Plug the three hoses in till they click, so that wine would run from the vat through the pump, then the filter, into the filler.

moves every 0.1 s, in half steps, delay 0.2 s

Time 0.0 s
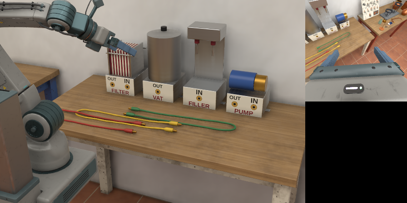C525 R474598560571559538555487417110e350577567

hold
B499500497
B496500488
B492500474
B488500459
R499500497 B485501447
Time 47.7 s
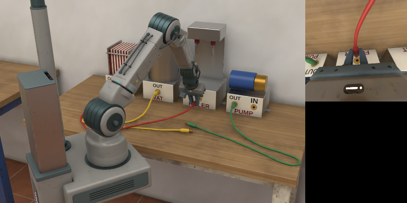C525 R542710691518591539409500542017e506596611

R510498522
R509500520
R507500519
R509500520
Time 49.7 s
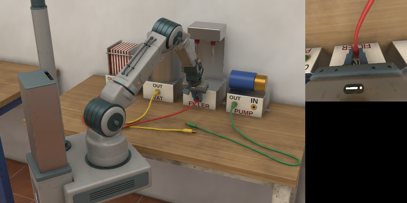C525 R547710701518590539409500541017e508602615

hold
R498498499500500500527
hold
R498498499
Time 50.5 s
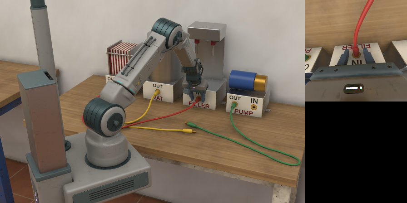C525 R547710701518590539409500541044e508602615

R478438447501536498500
R469454435501552498500
R463472426501558498500
R462490416500560500500
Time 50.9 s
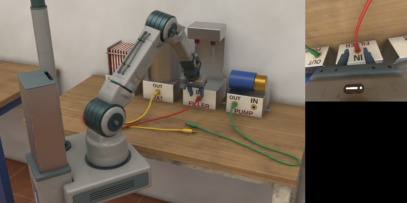C525 R544700694522590537414500551044e500592611

R460498415500562500500
R459502414501562498500
R459504414499560497500
R458506411499560497500
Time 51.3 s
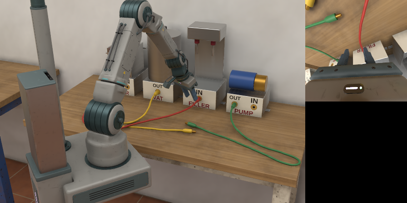C525 R536697678535590526442499581044e478581613

R460508412499560497500
R461514413499560497500
R466524414498560499500
R477532425498554499500
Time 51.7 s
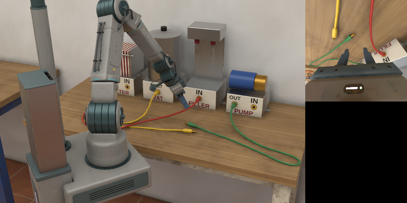C525 R528698661544589510480499598044e458579615

R494538447498544499500
R503532472498528499500
R505518489498514499500
hold
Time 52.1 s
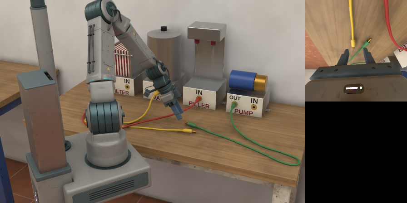C525 R523703646545589493518499598044e449583621

hold
hold
R511524497500498500500
R523546493
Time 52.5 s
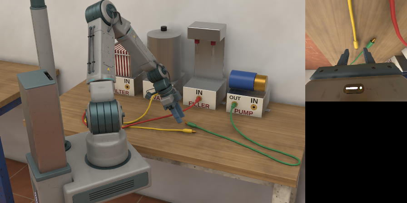C525 R523706644545589489524500597044e449585623

R533560492499498502500
R530556493
R523544493
R514528497
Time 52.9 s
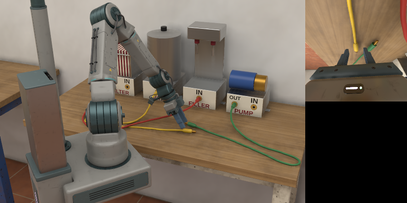C525 R527713644545589489523500597044e453590628

R505512499
R501504498
R500500500
hold
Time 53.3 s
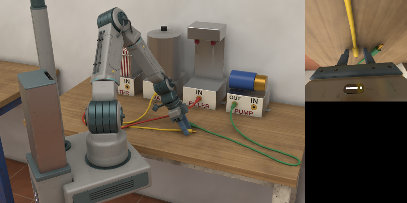C525 R531720643545589489523500597044e458595632

R500500500500500500460
R500500500500500500460
R500500500500500500462
hold
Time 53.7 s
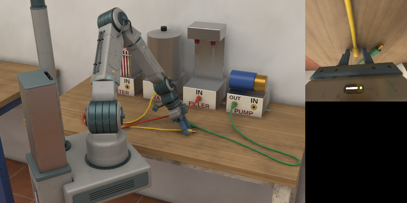C525 R531720643545589489523500597023e458595632

R503494499
R509474501501494498500
R517448503501488498500
R534426506500474500500
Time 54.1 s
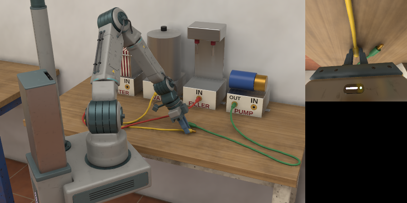C525 R531719643545589490522500597017e458595632

R553418509499458502500
R577436512499450502500
R594460515502448501500
R605482517502448501500
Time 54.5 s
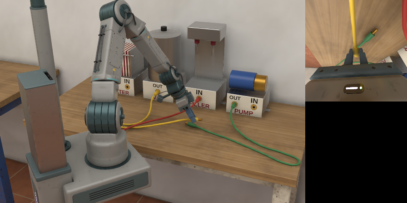C525 R539705644546589500500500600017e462585622

R607492516502448501500
R605498517500448500500e625512433
R602502517500450500500e622524429
R602502517502448501500e623534420
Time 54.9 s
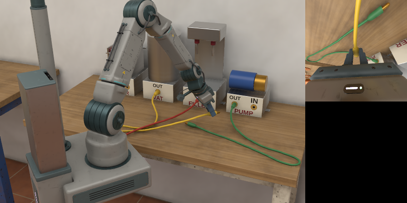C525 R560701647543589516465500594017e485581608

R605502517502448501500e626546408
R604504521502448501500e626564408
R600510528502448501500e620584418
R593522540503448499500e609602440
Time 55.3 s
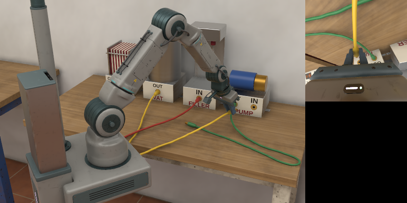C525 R581701651535589529434501575017e509587593

R582534550503450499500e594616468
R559538550502462501500
R535534542500476500500
R512520526501488498500
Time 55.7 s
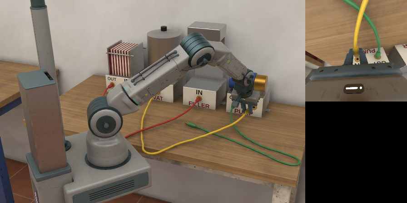C525 R600706659522589540412500548017e531607580

hold
hold
hold
hold
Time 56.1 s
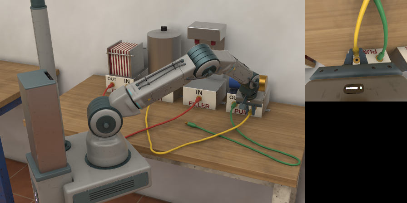C525 R602710663519589542409500542017e537617582

R506500509496500502500
R510500518493500503500
R513500524493502503500
R510500522
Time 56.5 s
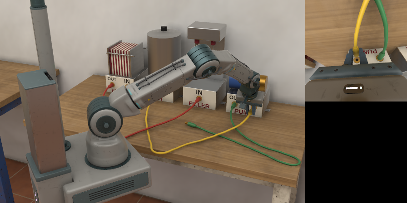C525 R603710664518589541409500542017e537618582

R509500520
R507500519
R509500520
R511500521
